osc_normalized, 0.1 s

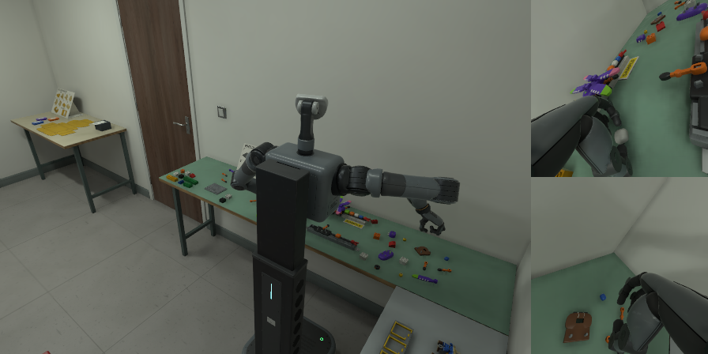R 498 -457 922, 0 1 -100, 25 -97 -1, 13, tips 17 26 108, 26 67 109, 6 44 75, -13 40 67. L 462 145 784, 0 -1 -100, -78 62 -1, 19, tips 18 -22 108, 26 -70 109, 6 -44 75, -13 -40 67. Base. Camera -989 -595 1889, 70 54 -46, 61 -80 0

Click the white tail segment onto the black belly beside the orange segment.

[0.000, 0.000, 0.000, 0.000, 0.000, 0.000, 0.72, 0.000, 0.000, 0.000, 0.000, 0.000, 0.000, 0.000, 0.000, 0.000, 0.000, 0.000, 0.000, 0.000, 0.000, -0.014, 0.000, 0.000, 0.000, 0.60, 0.000, 0.000, 0.000, 0.000, 0.000, 0.000, 0.000, 0.000, 0.000, 0.000, 0.000, 0.000, 0.000, 0.000, 0.000]
